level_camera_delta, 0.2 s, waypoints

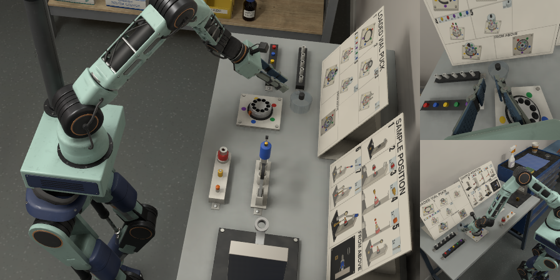R 249 1459 1447, 74 67 3, 4 0 -100, 27. Base. Camera 1536, 1 77 64, 100 -2 0

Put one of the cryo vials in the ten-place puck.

R532501531502485490496 B500500500
